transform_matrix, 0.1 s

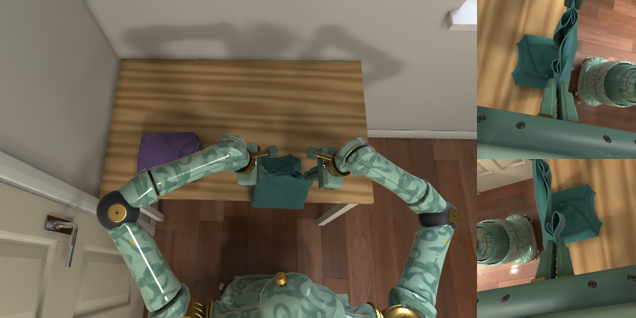R 486 -78 1023, 1 42 -91, 100 -1 0, 4. L 489 61 1031, 0 -43 -90, -100 3 -2, 4. Base. Camera 212 102 2015, 31 3 -95, 2 -100 -3
right matrix: 0.011 1.000 0.007 0.486 0.909 -0.013 0.417 -0.078 0.418 0.002 -0.909 1.023; gripper: 0.004
left matrix: -0.033 -0.999 0.001 0.489 -0.904 0.029 -0.426 0.061 0.426 -0.015 -0.905 1.031; gripper: 0.004
base: 0.000 0.000 0.000

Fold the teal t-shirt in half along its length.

right matrix: 0.026 0.999 -0.027 0.504 0.909 -0.013 0.416 -0.078 0.415 -0.036 -0.909 1.007
left matrix: -0.017 -0.999 -0.033 0.506 -0.903 0.029 -0.428 0.061 0.428 0.022 -0.903 1.015; gripper: 0.000
